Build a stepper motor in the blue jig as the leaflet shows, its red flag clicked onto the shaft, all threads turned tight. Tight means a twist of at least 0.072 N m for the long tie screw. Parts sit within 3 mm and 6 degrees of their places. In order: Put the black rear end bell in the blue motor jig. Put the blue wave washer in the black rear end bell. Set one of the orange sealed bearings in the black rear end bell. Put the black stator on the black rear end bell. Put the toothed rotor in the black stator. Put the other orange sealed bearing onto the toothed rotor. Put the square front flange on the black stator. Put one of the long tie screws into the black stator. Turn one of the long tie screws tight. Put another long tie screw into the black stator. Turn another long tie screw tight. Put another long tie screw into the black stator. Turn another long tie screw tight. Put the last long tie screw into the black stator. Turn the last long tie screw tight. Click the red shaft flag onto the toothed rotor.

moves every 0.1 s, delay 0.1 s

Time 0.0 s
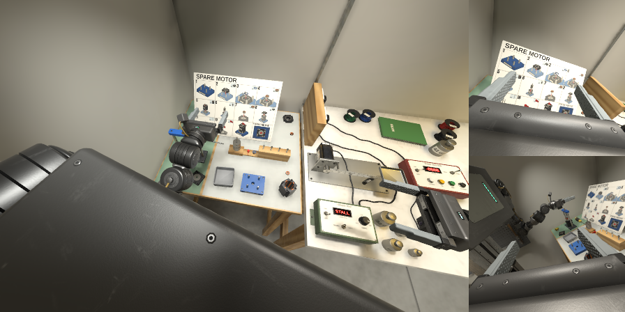C558 R586601277407507537538521590110e642590184 L478618371531507595594487470110e416642263

hold
L503498500500501500500
L514489501501503498500e509502506
L532473501503508496500e522505514
L552455499504513494500e536507523
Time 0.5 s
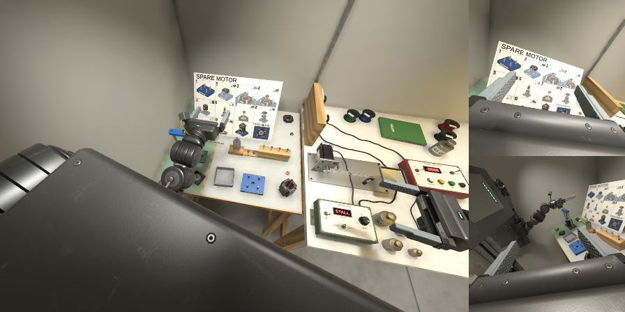C558 R586601277407507537538521590110e642590184 L481616372534506594593486467110e417642264

L566437495506517493500e547506532
L571425488509518494500e555503538
L568418480512519496500e557498541
L559421474512517498500e554493540
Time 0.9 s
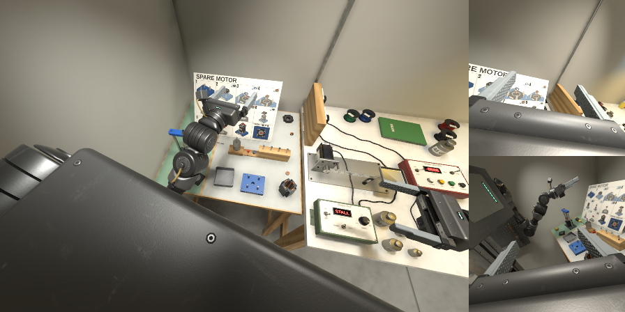C558 R586601277407507537538521590110e642589184 L507590368554493584582483446110e435644275

L545431473512514499500e547489535
L532447476510511500500e536489528
L519466484507507500500e522492519
L508483492504503500500
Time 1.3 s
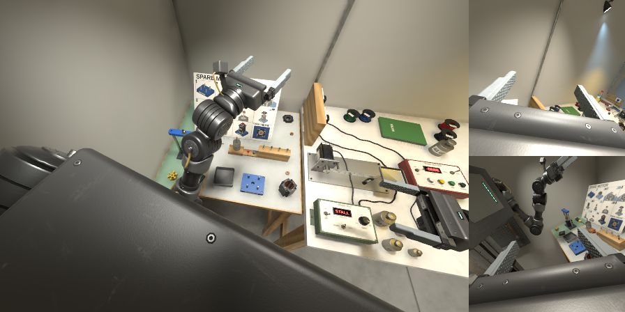C558 R586601277407507537537521590110e642590184 L524564358568481571571492430110e458640290

hold
hold
hold
hold
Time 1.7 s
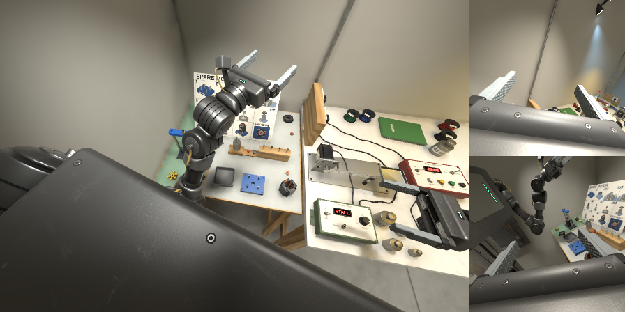C558 R586601277407507537538521590110e642590184 L525563357569480570570493429110e459640291

B501500502
B502500511
B505500524
R499500502 B509500540
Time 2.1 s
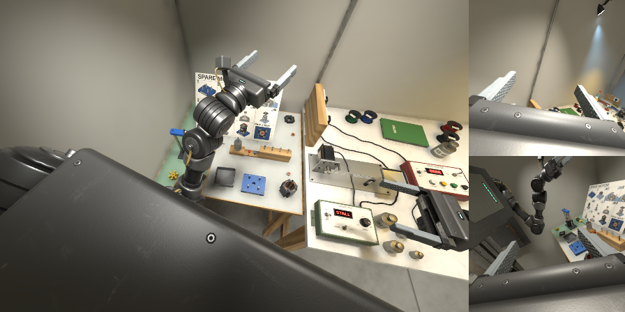C558 R586601277407507537538520590110e642590185 L525562358569479570570493429110e458640291

L498501503 B513501552
B515501563
R499500503 L498501503 B516501569
B517501575
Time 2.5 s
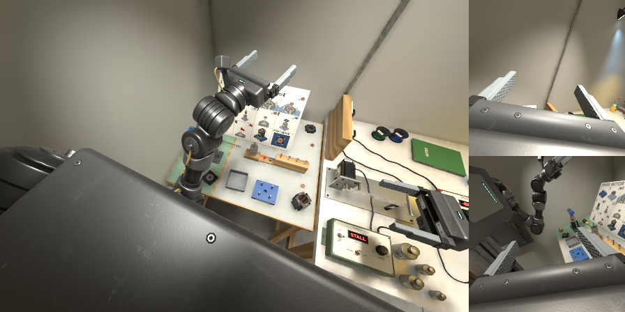C558 R586601277407507537538521590110e642590184 L524563358569480570570493429110e457640291

B517501576
B517501575
B516501570
B515501563
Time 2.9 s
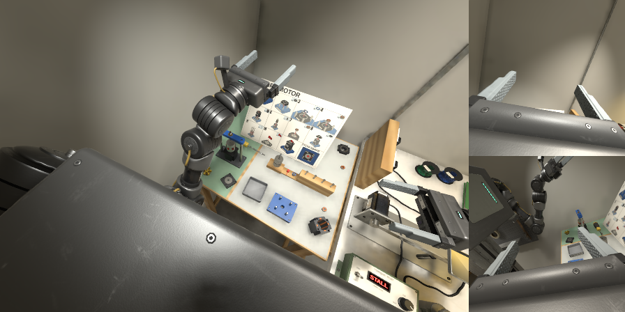C558 R586601277407507537537521590110e641590180 L524563358569480570570493429110e459640291

B513501553
B510501541
L500499498 B506500527
L501499498 B503500512
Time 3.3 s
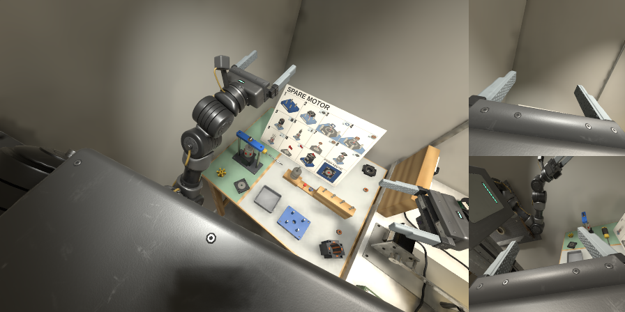C558 R586601277407507537537521590110e641590182 L524563357569480570570493429110e458640291

R501500496 L502499497
R501500497
hold
hold
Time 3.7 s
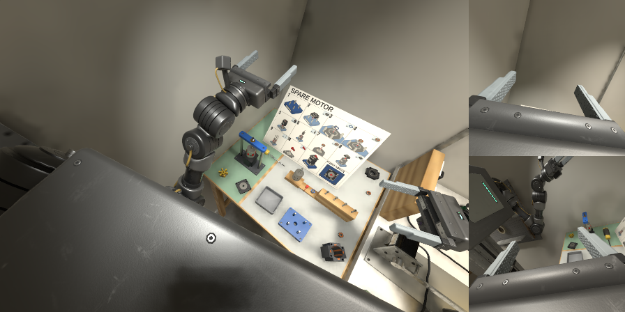C558 R586601277407507537537521590110e642590185 L525563358569479570570493429110e458640291

hold
hold
R499501501499500500500
R497504503498500500500
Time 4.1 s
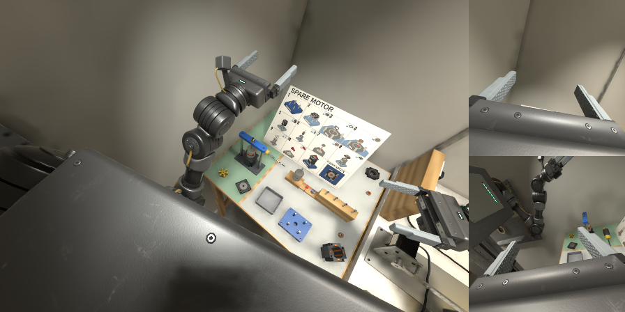C558 R586601277407507537538521590110e642590184 L525563357569480570570493429110e459640290

R495508507497500500500e500504509
R492511511495500500500e501503512
R488515514493500499500e502503517
R485517515492499499500e501505521
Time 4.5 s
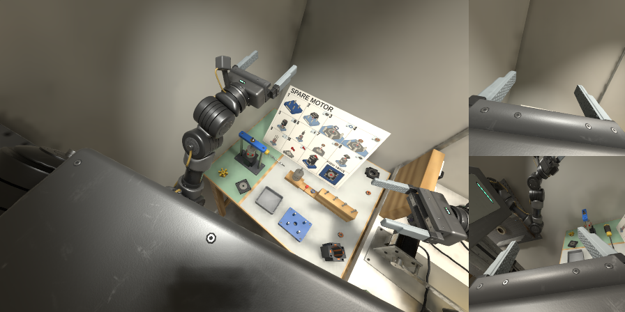C558 R583604280407509536537526589110e642591187 L525563358569480570570493429110e458640290

R483520517491499498500e501505526
R481523518490498497500e502503529
R478527520489498495500e502501534
R477529520488498493500e502498537
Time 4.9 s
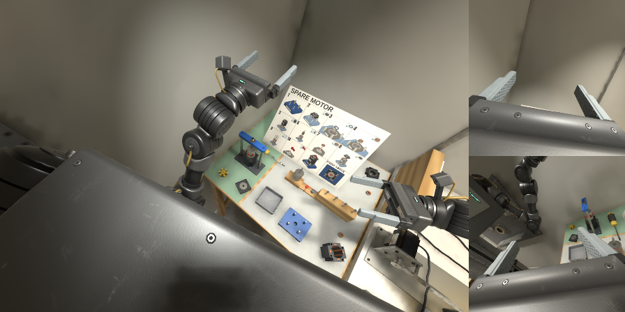C558 R575614288407517532536537586110e643593201 L525563358569480570570493429110e459640291

R477531519487497491500e502494540
R478533517486497488500e501492543
R482535515486497486500e501487544
R487537513486498483500e500482545
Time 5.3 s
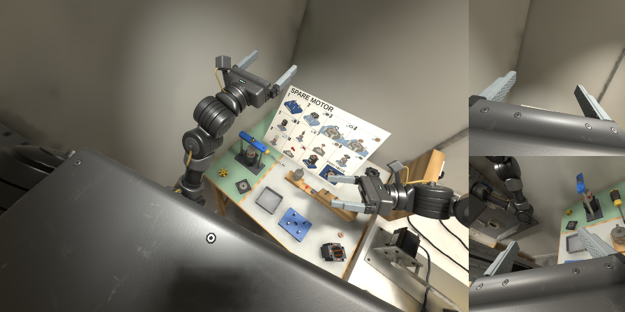C558 R567627296410536523539547579110e643590218 L525563358569480570570493429110e459640290

R494538511487498481500e500477544
R502538510488498478500e499473544
R511537508489499476500e498469542
R521534507491500475500e497466538
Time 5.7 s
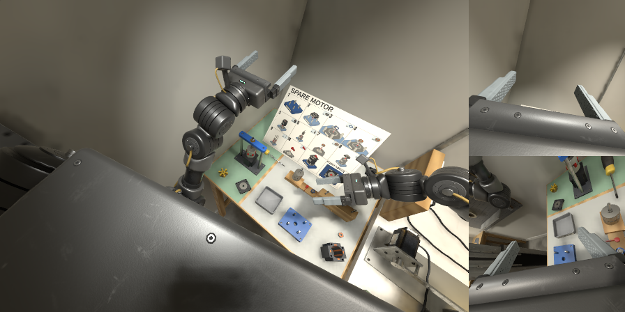C558 R567642300423563512551548572110e643580235 L525563358569480570570493429110e459640290

R531530507492501474500e496463535
R539525507494502473500e495462532
R546519507495503473500e494462528
R550513507496503475500e493463524
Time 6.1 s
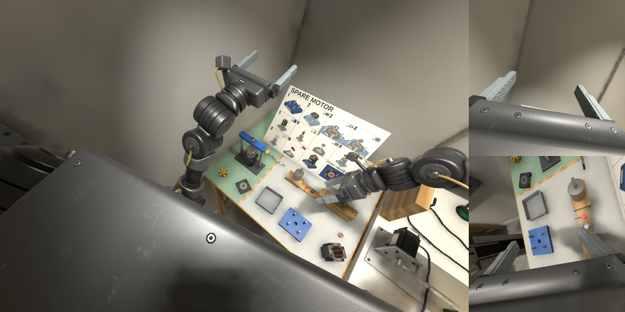C558 R579652302447584507565535567110e642569245 L525563358569480570570493429110e459640290

R551507507498504476500e493463521
R551502506499504478500e494467516
R547498505499503480500e493471514
R543495505500503483500e494474510
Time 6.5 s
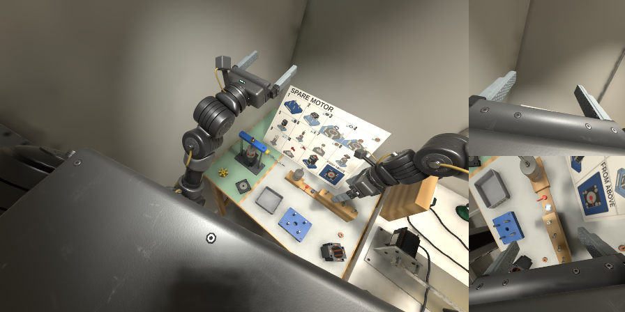C558 R602655305479598506578512562110e639552254 L525563358569480570570493429110e459640290

R534494505500502486500e495481508
R525495503500502490500e496488505
R515496502500501494500e497491504 Le499499499
R507498500
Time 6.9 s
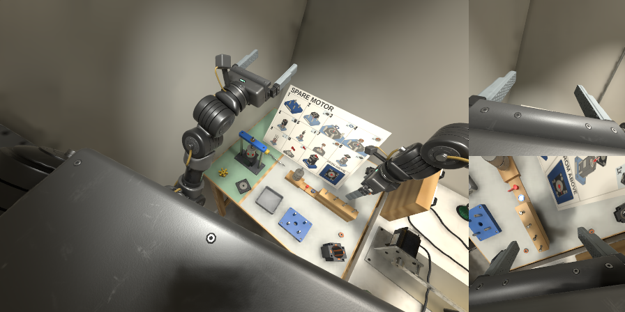C558 R613652306494600507580501560110e637545257 L525562357569480570570493429110e459640291

hold
R500501499
hold
hold
R508492507503507502500e507505489
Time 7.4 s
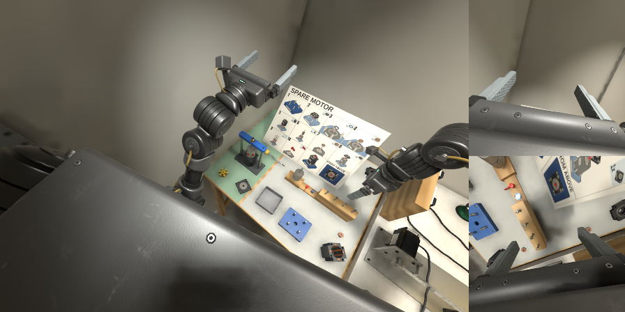C558 R613652306495600507580500560110e637545257 L525563358569480570570493429110e458640291

R519485514506515503488e513505480
R534484523509524505500
R544490529511528505476
R551495534513531504500
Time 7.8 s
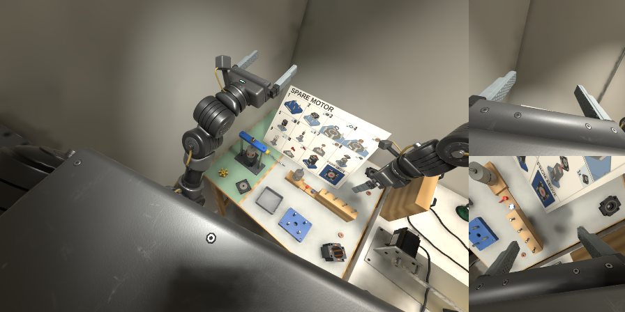C558 R620648311493599515590500545102e641547251 L525563357569479570570493429110e458640290

R553497537514531503487
R552499536514531501500
R552501535514531500496
R551507534514531498500
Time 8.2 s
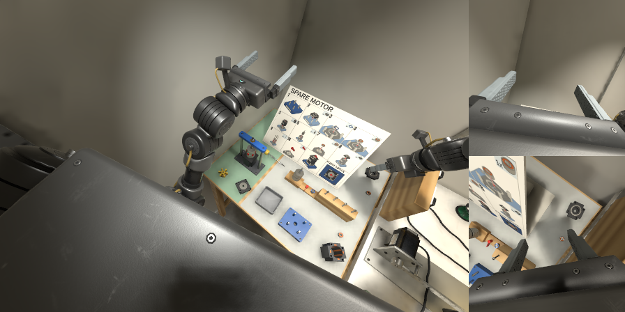C558 R644647327501593536600500498070e643554246 L525563357569480570570493429110e458640290

R548516532514531497500
R538532526513531495500
R526546518512529494500
R513556509508519496500
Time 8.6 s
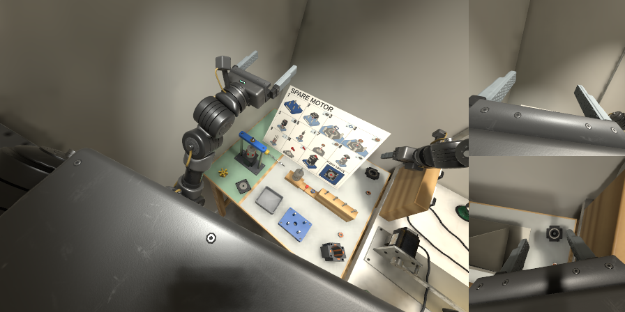C558 R661656338523585547590500457070e638568252 L525563358569480570570493429110e458640290

R504557503504508498500
R500550500
R498538500
R498521500
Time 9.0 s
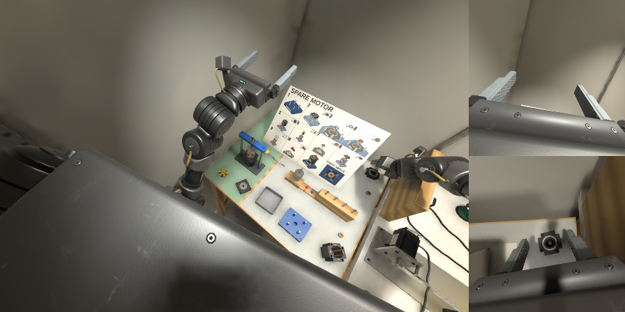C558 R664674339530582548584500446070e632581255 L525563358569480570570493429110e458640290

hold
hold
hold
hold
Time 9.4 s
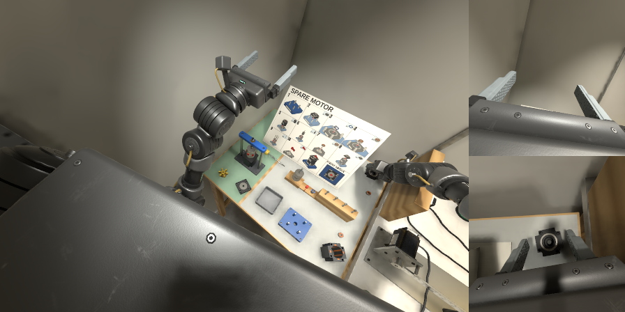C558 R664680339531582548584500446070e629585257 L525563358569480570570493429110e458640290

R500505501
R501511501 L500500500
R500515501
R500514500
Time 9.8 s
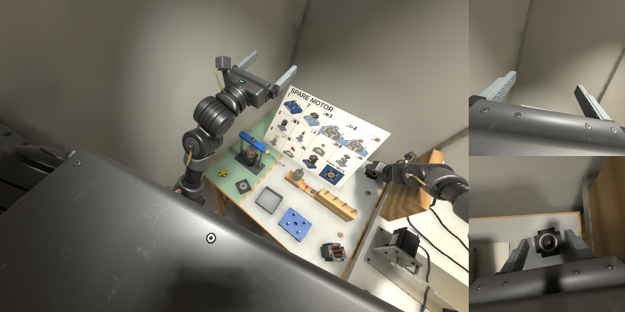C558 R664682339531582548584500446070e628587258 L525563357569480570570493429110e458640290

R500510500
R500506500500500499460
R500503500500500499460
R500501500500500500460
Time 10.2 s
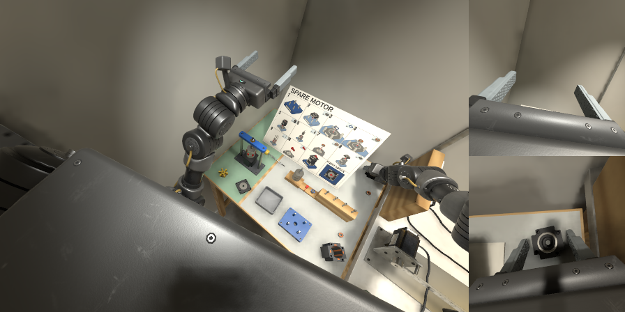C558 R664686339531582548584499446070e624591259 L525563357569480570570493429110e458640290

R500499500500500500460
R500499500500500500490
R500499500500500500490
R500497500500500500490
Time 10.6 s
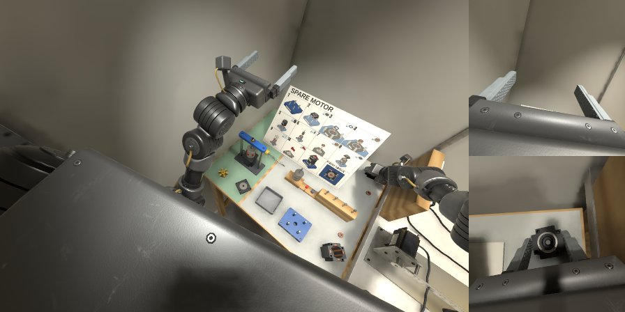C558 R664686339531582548584500446056e624591260 L525563357569480570570493429110e458640290

R500488500
R500476500e518476493
R500459500
R499447499
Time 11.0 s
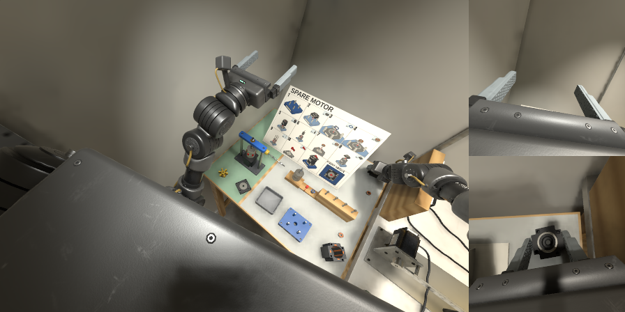C558 R664680340531582548584499446056e627587258 L525563357569480570570493429110e458640290

R500438499
R499436500
R499436500
R498436500500499500500
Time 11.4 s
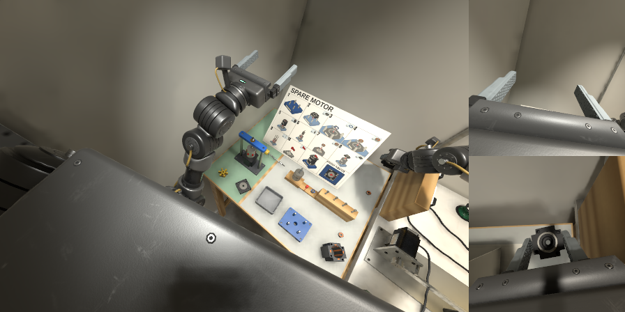C558 R664653339531582548584499446056e639566251 L525563357569479570570493429110e458640291

R491442495500495500500
R480452489500491500500e514467478
R464474481500486501500e514479473
R451495474500482501500e512491472
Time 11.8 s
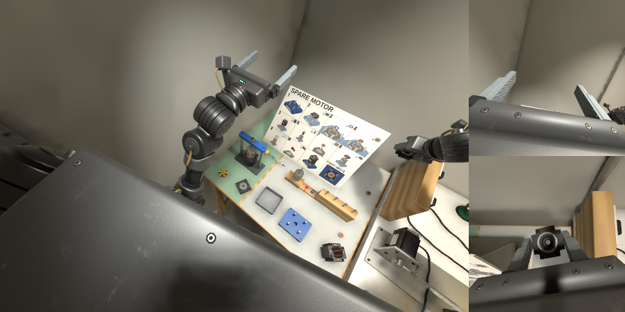C558 R656635335526582552590499456056e645554242 L525563357569479570570493429110e458640290

R444512470500480500500
R444517470500480500500
R444519471499480501500
R444519470499479501500
